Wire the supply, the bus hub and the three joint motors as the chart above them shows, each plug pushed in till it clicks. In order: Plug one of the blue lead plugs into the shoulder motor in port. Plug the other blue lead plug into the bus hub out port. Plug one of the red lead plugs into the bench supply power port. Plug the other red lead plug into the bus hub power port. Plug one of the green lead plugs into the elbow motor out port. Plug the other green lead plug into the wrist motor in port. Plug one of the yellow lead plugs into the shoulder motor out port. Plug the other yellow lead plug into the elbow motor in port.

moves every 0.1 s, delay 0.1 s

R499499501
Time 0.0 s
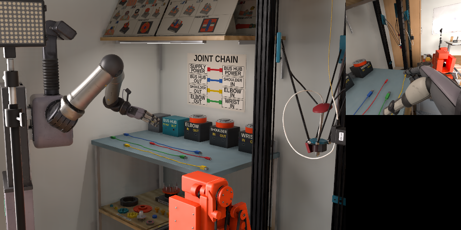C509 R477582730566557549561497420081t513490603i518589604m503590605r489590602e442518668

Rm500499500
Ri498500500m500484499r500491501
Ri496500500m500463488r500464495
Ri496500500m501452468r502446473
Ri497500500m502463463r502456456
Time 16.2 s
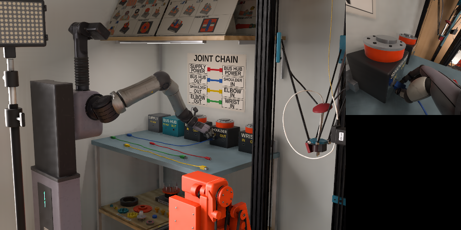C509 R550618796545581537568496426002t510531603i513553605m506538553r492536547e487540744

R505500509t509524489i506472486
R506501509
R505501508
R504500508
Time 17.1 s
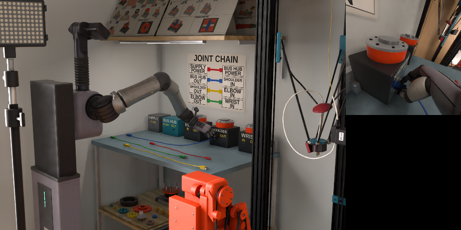C509 R551618796545581538568496427002t511531603i513553605m506538553r492536547e488540744

R496500497500496500500t508525488i506471485
hold
hold
hold
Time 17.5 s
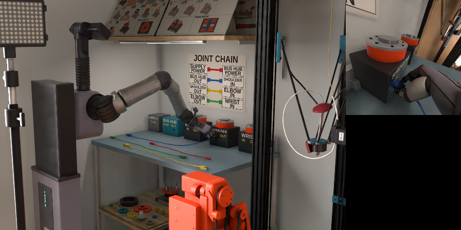C509 R551619796543581539571496430002t514530604i513552605m506538553r492536547e488539743

R497499500
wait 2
R498499500t502513495i502485494
Rt499500500i500499500
Rt500499500i500501500
R498499500t500497500i500503500
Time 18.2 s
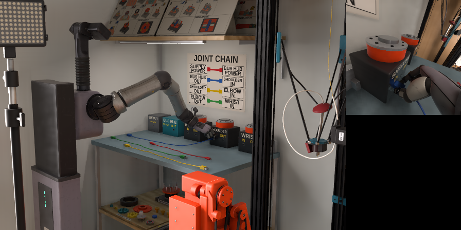C509 R551619796543581540571496430005t513529604i513554605m506538553r492536547e488539743

hold
Rt500498500
hold
hold
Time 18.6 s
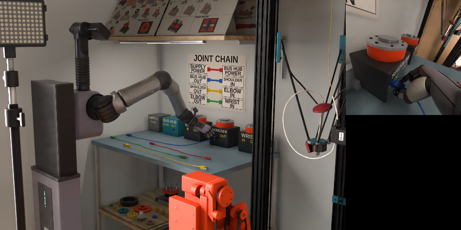C509 R550619796543581540571497430008t514527604i513556605m506538553r492536547e488539743

R491489493502504502500t500493500i500505500m500499504r500499503
R481480488504508504500t499492500i500506500m500499506r500499504
R469475489507514508500i500504500m500499507r500499504
R460477496509519511500i500501500m500500505r500499504
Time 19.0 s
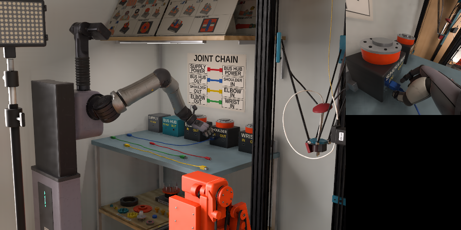C509 R546614793543581540565503424017t513520604i513561605m506536558r492535551e487534739

R455483507511523514500m500500504r500499504
R454490516512524515500t500499501
R454495521512525516500r500499502
R455497523512525516500
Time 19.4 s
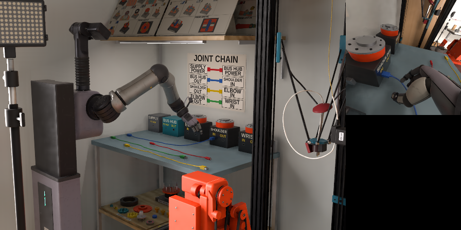C509 R530609797540583540539524411018t513518604i513561605m506536562r492534555e485531739

R454498523513525516500
R455497523513525515500
R455497523513525515500
R455497523512525515500
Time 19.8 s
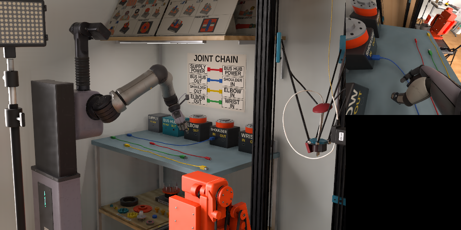C509 R515609805537583541505542409018t513518605i513561605m506536562r492534555e484532743

R455498523512525516500
R456498523513525515500
R456499522513525515500
R456499522513525515500
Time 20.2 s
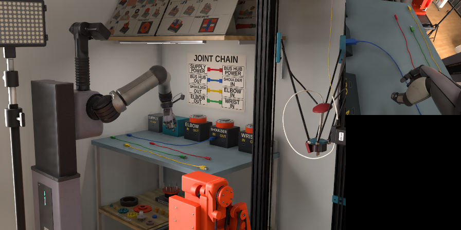C509 R499608813535584543470553421018t513518605i513561605m506536562r492534555e483533746

R457500522513525516500
R457501522513524516500
R458502521513524516500
R457502521513525515500
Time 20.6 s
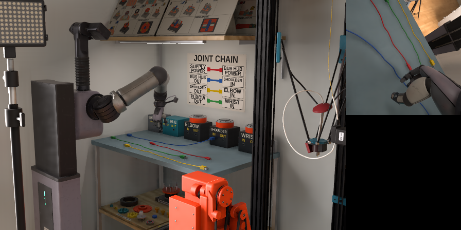C509 R485609820532583546439555443018t513518605i513561605m506536562r492534555e483535747

R458502521513525515500
R458503521512525515500
R458503521513524515500e497498503
R458504521513524516500
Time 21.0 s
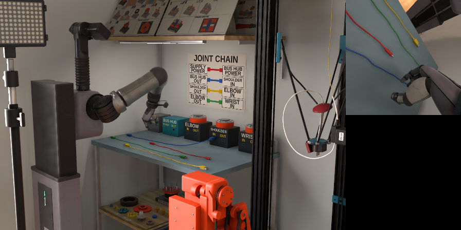C509 R470610828532582548417548473018t513518605i513561605m506536562r492534555e483535748

R458504520513525515500
R459504520513525515500
R459504520513525515500
R459505521513525515500
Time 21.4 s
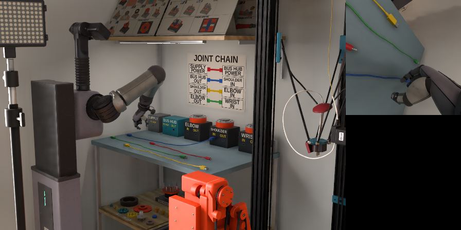C509 R456612835532580551406533507018t513518605i513561605m506536562r492534555e480533751

R458504521513524515500
R458504520513524515500
R462504518512522514500
R468504515511520512500e446479527
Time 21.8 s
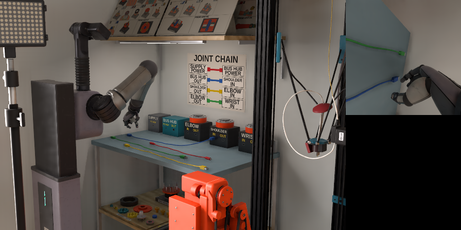C509 R442613842533578553408513538018t513518605i513561605m506536562r492534555e467526759

R475503513509516509500e450485523
R480502510507512507500e459490517
R488501506504507504500e476496510
hold
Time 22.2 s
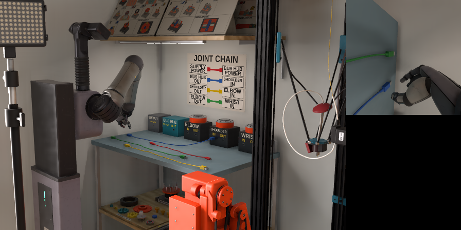C509 R434614846534577554415501553018t513518605i513561605m506536562r492534555e453522766

hold
hold
hold
hold
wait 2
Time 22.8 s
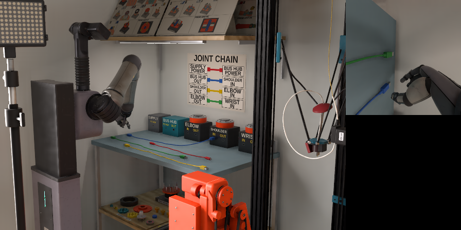C509 R434614846534577554416500554018t513518605i513561605m506536562r492534555e452522766

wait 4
R502504502
R504508506
R507513510
R509516512
R509518513
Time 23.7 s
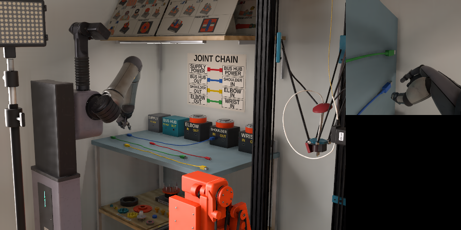C509 R436617849534577554416500554018t513518605i513561605m506536562r492534555e454526769

R509518512
R506517509
R504515505
R501512502
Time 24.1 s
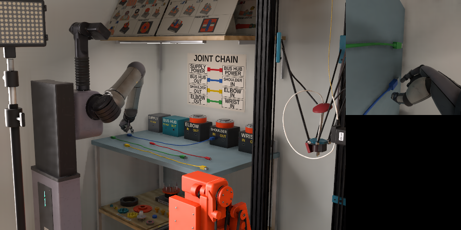C509 R439624853534577554416500554018t513518605i513561605m506536562r492534555e457532772

R500509501
hold
Ri501499501
Ri501498501
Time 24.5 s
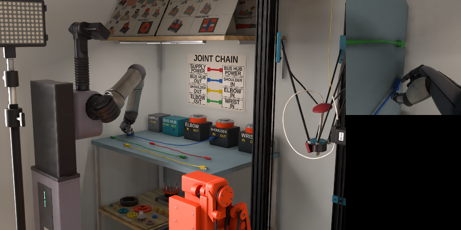C509 R439625853534576555416499554019t512518605i512562605m506536562r492534555e457533773

hold
Ri502497501
Rt501500499
Rt500506500i501493500
Ri501492500
Rt500505500
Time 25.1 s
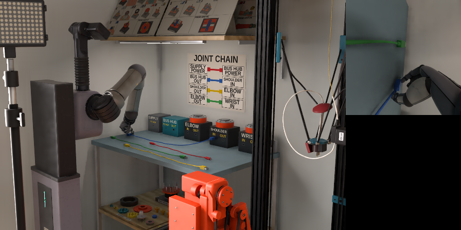C509 R439625853534576556415499553017t511519605i512561606m506536562r492534555e457533773

Rt501500499i501490499
Ri501489499
Ri502489499
hold
Rt501500500i501488499
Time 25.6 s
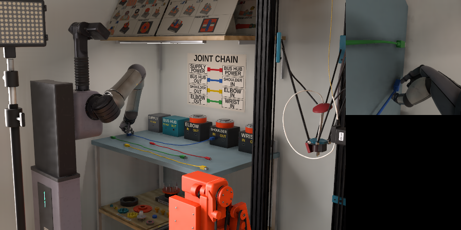C509 R438625853534576556415499553018t511518604i512559607m506536562r492534555e457533773

Ri502488499
Ri502487498
Ri502486498
Ri502487498
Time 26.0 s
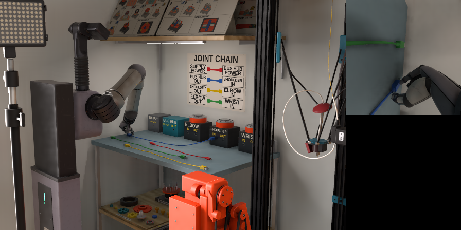C509 R438624853534576556415498553016t512517604i512555607m506536562r492534555e457533773

Ri502487498
Rt501503500i502489497
Rt501508499i503484495m500500499r500500499
Rt501513497i503480493m500500497r500500497
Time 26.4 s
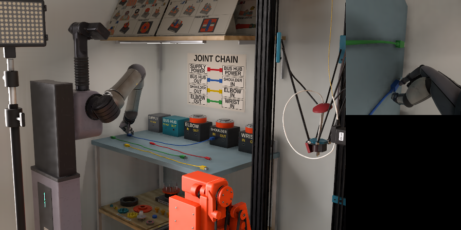C509 R438624854534576556415498553012t512519604i513550607m506536562r492534555e457533773

Rt501513497i503481493
Rm500500497
Rm500500497r500500498
Rt501513497i499487494r500500498
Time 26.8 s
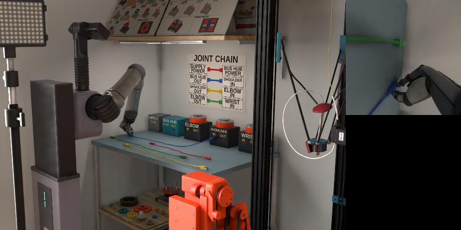C509 R438624854534576556416499554000t512527603i518535603m506536559r492534552e457533773

Rm500500497r500500498
Rr500500498
Rm500500497r500500498
Rr500501498
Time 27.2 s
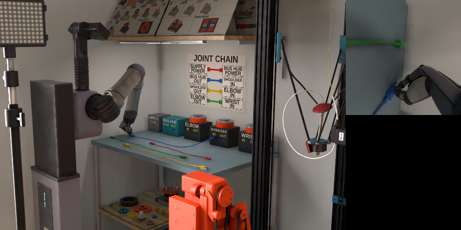C509 R438624853535576555416500553000t510528603i516534602m506537555r492534550e457533773

Rm500501498
Rr500501499
Rm500501499r500501499
hold
Rr500501499
R503508499499497501500
R505508498499494501500
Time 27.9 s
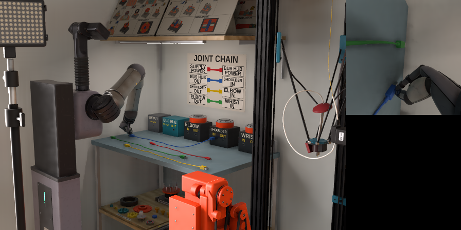C509 R438624853534576555415500553000t510528603i516534602m506538553r492536547e457533773

R506508497499490501500
R508509496498487500500
R508509494498483500500
R511509494498481500500
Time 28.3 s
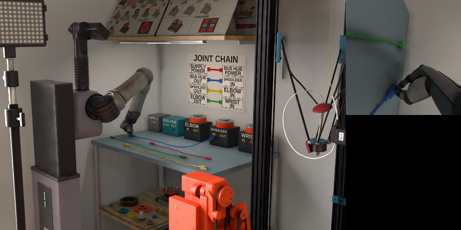C509 R439624852525576560408499540000t510529603i516536603m506538553r492536547e472541767

R515509493499480500500
R518509491499480499500
R519510491498480499500
R518510492498479499500
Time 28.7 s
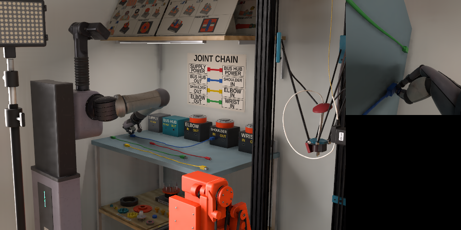C509 R442624851511576564401500517000t511531602i515539604m506538553r492536547e488567756

R516510493498478500500
R514511493499478500500
R513511493499478500500
R513511493498479500500
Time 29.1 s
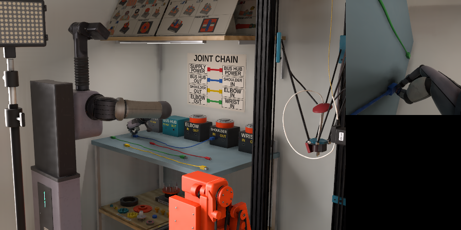C509 R445624848494576565400500491000t511531602i515539604m506538553r492536547e488577754

R513512492498479500500
R513512493498479500500
R513513493498478499500
R513513493498478499500
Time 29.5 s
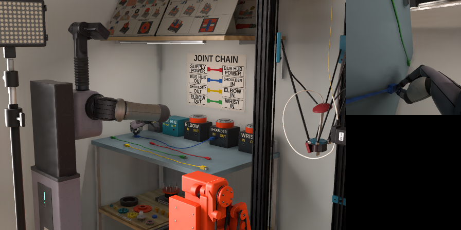C509 R448624846477576561406499466000t511531602i515539604m506538553r492536547e486580758

R513514493498478499500
R513514492498479499500
R513515492498480499500
R513515493498481499500
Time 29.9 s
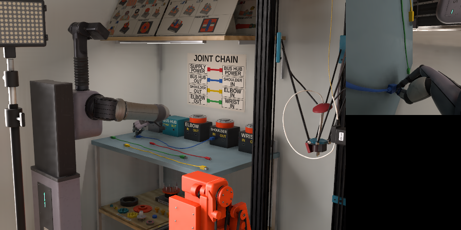C509 R450624844462575554418499443000t510531602i515538604m506538553r492536547e481581764

R512515493498483499500
R511515495498485498500
R510514496498488498500
R509514496497491498500
